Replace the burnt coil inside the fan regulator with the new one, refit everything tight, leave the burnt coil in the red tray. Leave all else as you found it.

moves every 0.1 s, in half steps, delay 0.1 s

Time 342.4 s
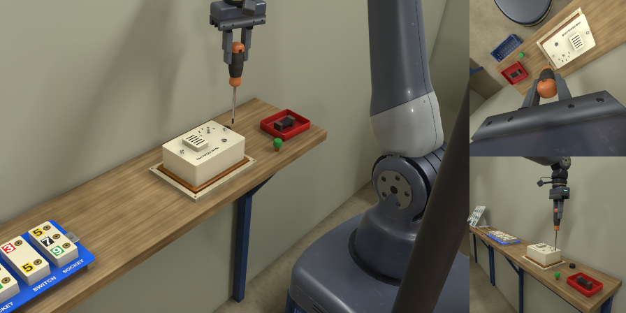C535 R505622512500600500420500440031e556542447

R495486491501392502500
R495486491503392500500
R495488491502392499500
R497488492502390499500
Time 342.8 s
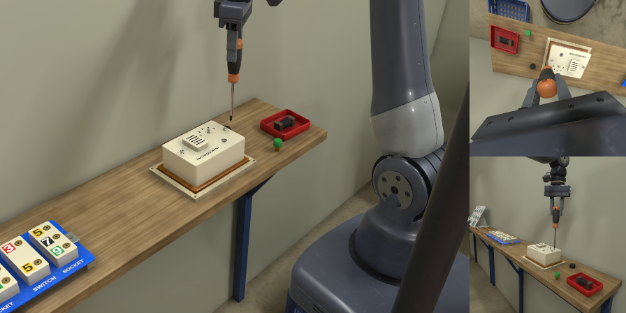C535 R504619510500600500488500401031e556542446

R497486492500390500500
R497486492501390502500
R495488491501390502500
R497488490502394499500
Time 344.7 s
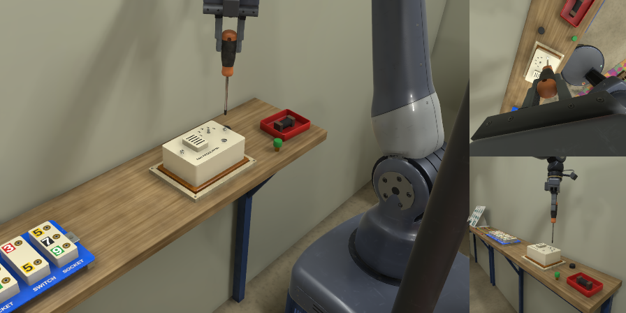C535 R501614507500600500600500500031e556541444

R502532503
R503528500
R502518499
R502512499
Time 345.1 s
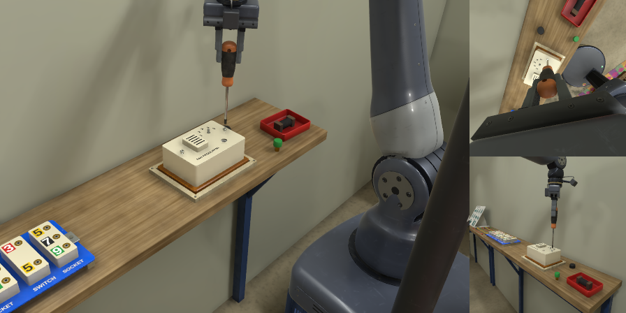C535 R502621507500600500600500500031e555542445

R500512500
R502516499500508500500
R502510499498548501500
R503508500500592500500
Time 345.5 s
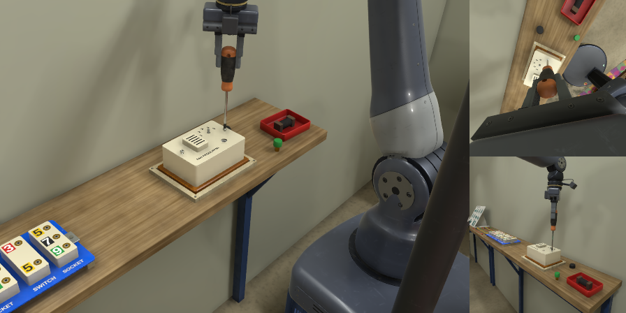C535 R501623507499600500600501494031e555542445

R501508502499616498500
R501508502499620498500
R503508500499620498500
R503508500500620500500
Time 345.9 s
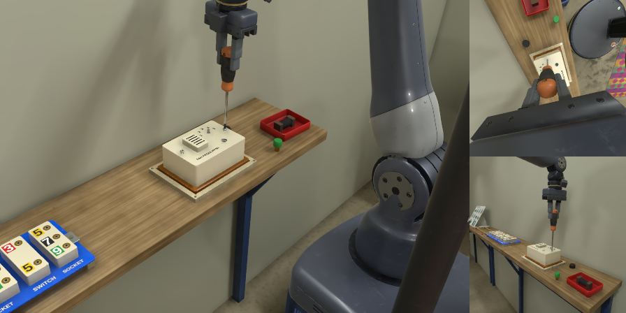C535 R501623507499600500562500422031e555542445

R503508500499618498500
R501508502499620498500
R503508500499620498500
R503508500499620498500
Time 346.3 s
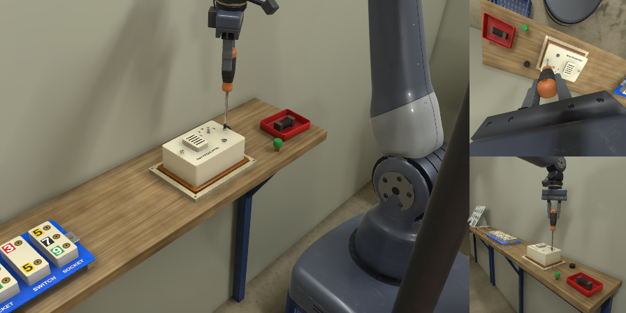C535 R501623507499600500479500402031e555542445

R503508500499618498500
R503508500499620498500
R503508500499620498500
R503508500497622500500
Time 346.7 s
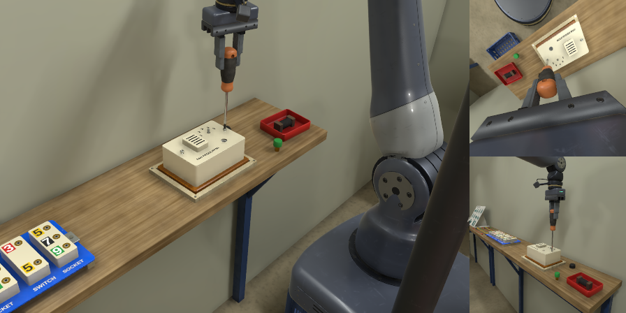C535 R501623507500600501417500444031e555542445

R503508500497620500500
R503508500499620498500
R503508500499620498500
R503508500497622500500
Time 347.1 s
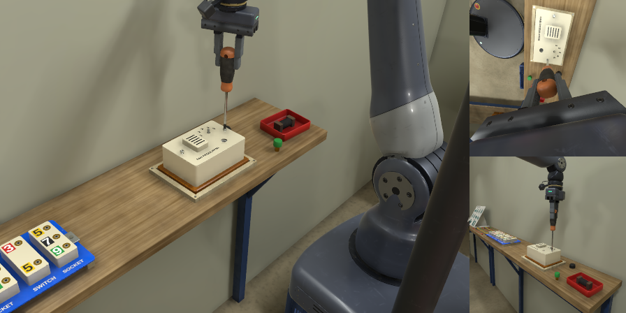C535 R501623508500600500408500540031e555542445

R503508500498620501500
R502506499500620500500
R502506499499620498500
R502506499497612500500
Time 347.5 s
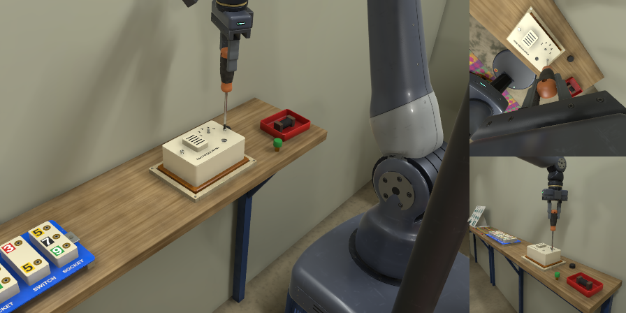C535 R501623508500600500474500596031e555542446

R503506500498570501500
R502506499500526500500
hold
hold
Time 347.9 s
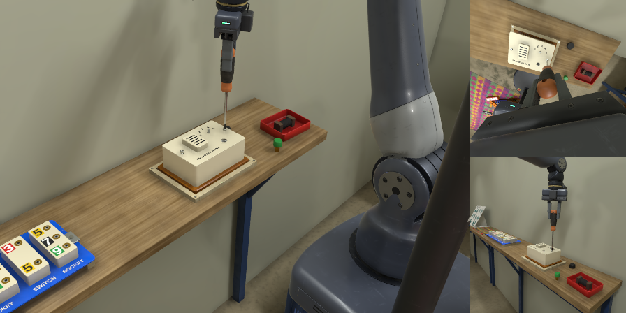C535 R501623507500600500515500599031e555542446

hold
R503496500
R503490500500492500500
R502488499500452500500
R502494499500408500500
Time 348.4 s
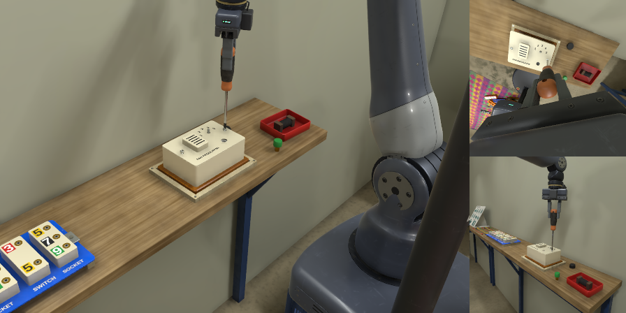C535 R502622508500600500509500600031e555542445

R500498500503386500500
R501498502503380500500
R502498499500382500500
R502498499500382500500
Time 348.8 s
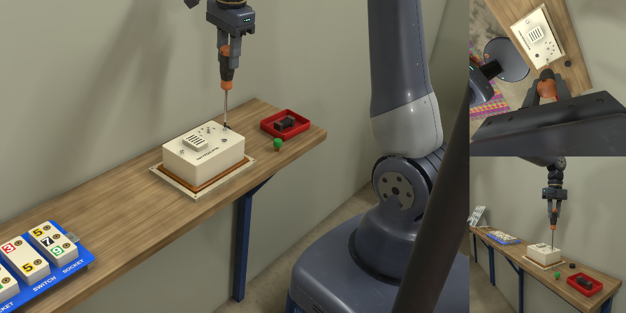C535 R501622508500600500432500573031e555542445

R502498499500380500500
R502498499501382502500
R502500499503382500500
R502498499502382499500
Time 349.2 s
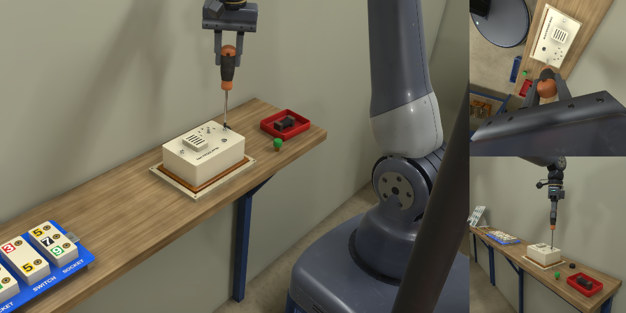C535 R501622508500600500400500504031e555542445

R502498499502382499500
R503498500500382500500
R503498500500382500500
R502498499503382500500
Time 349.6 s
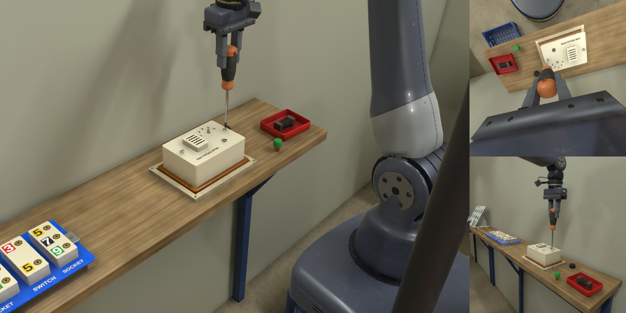C535 R501622507500600500433500426031e555542445

R502500499503382500500
R503498498502382499500
R502498499500380500500
R502498499500382500500
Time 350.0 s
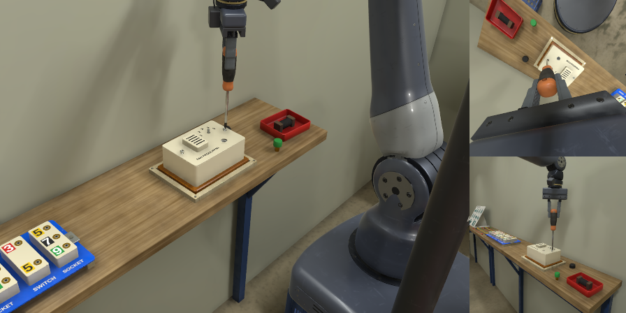C535 R501622507500600500516500401031e555542445

R503500500503380500500
R503500500503380500500
R503498500500382500500
R502500499500390500500
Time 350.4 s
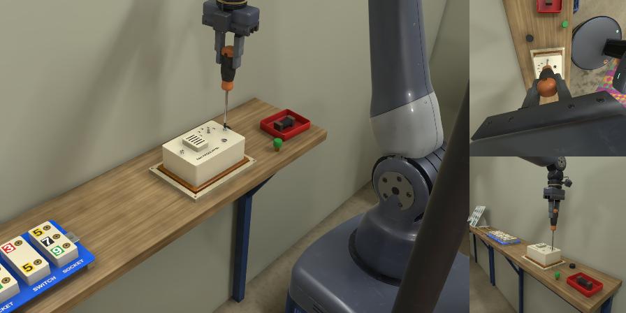C535 R501622507500600500586500450031e555542445

R502506499501430502500
R502512499501484502500
R500510500500546500500
R500510500500594500500
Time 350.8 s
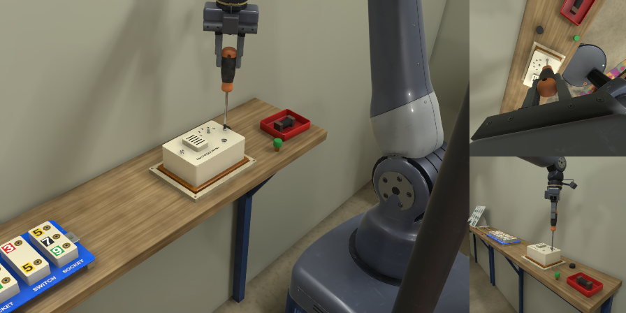C535 R502623507500600500600500494031e555542445

R501510502500614500500
R501510502498620501500
R501510502500624500500
R501510502500622500500
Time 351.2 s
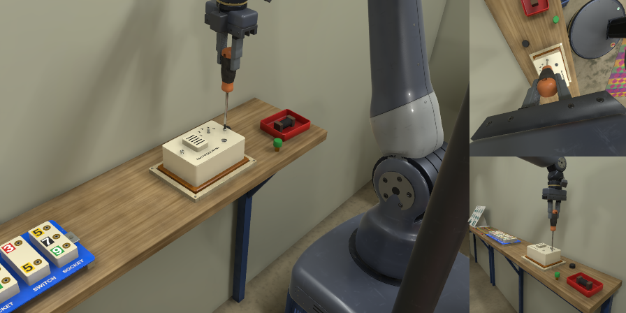C535 R501623507499600499563500422031e555542445

R501510502500620500500
R501510502500622500500
R501510502500622500500
R501510502500620500500
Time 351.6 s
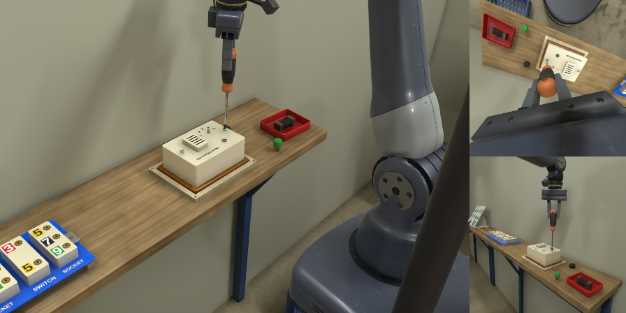C535 R501623507499600500480500402031e555542445

R502510503499622498500
R504510502499622498500
R504510502499622498500
R503510500499620498500
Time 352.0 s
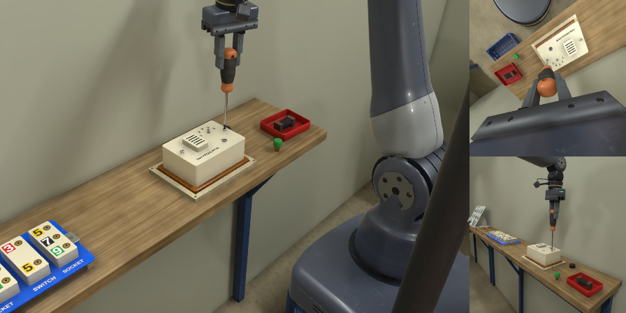C535 R501623507499600500417499445031e555542445

R503510500499622498500
R503510500499622498500
R503510500499622498500
R503510500499620498500
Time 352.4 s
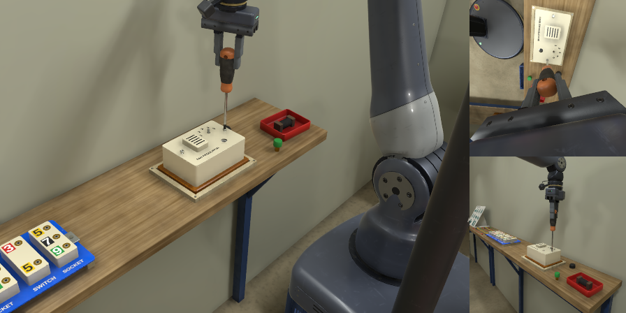C535 R501623508500600500409499540031e555542445

R504510499497620500500
R504510499497620500500
R503510498497620500500
R502510499497614500500
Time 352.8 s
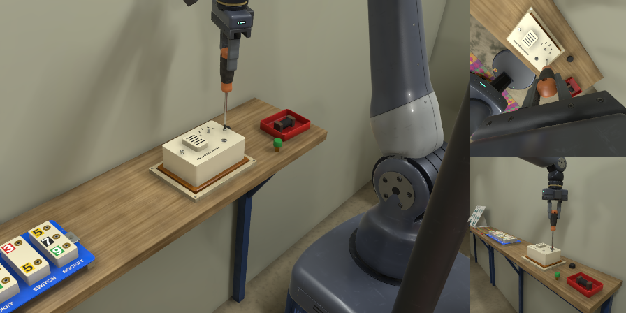C535 R502623508500600500473500596031e555542445

R502510499499574498500
hold
R502510499500506500500
hold
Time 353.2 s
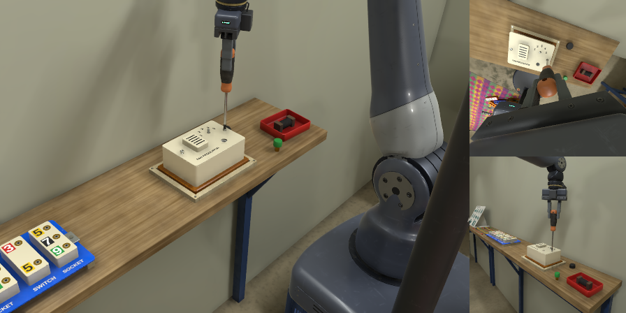C535 R501623508500600500515500599031e555542445

hold
R502492499
R502474499500496500500
R502464499500476500500
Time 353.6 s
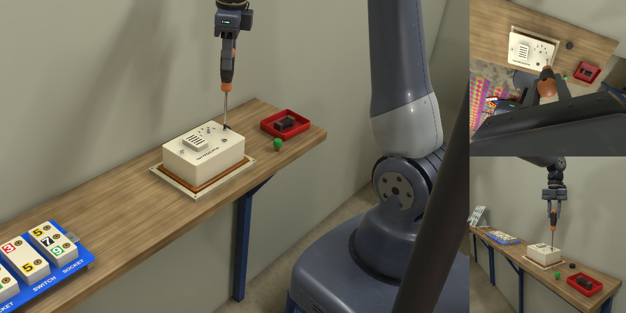C535 R501622508500600500515500599031e555542445

R503470500500452500500
R503482500500426500500
R503490500500406500500
R502496499500396500500
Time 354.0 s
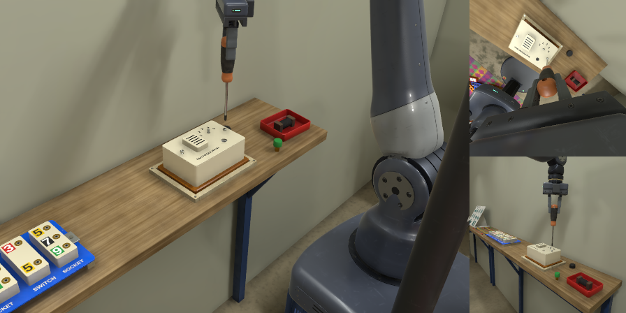C535 R502617508500600500481500598031e556542444

R502496499500390500500
R502496499502390499500
R502496499503388500500
R502496499501386502500
